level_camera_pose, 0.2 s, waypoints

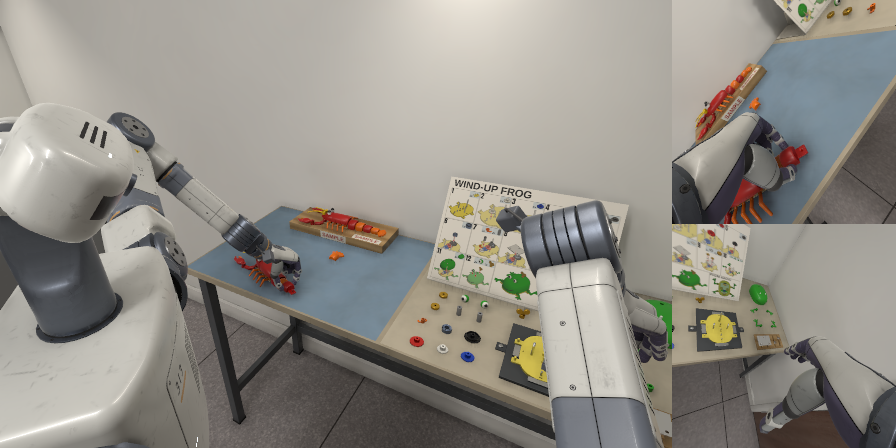R 313 396 364, 0 100 0, 96 0 29, 96, tips 15 -12 123, 21 106 124, 4 106 125, -13 107 122, -28 104 102. L -157 659 875, 0 100 0, -80 0 -60, 14, tips 15 -26 124, 16 -66 125, 7 -44 64, -10 -42 58, -22 -41 52. Base. Camera 685, -2 48 88, 100 3 0
R578599341500600500596500529096t500500500i500500500m500500500r500500500l500500500 L461665469500600500420500440014t500500500i500500500m500500500r500500500l500500500 B500500500

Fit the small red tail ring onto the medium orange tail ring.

L461666469500600500420500440000t501493499i501506499r500499499l500499500
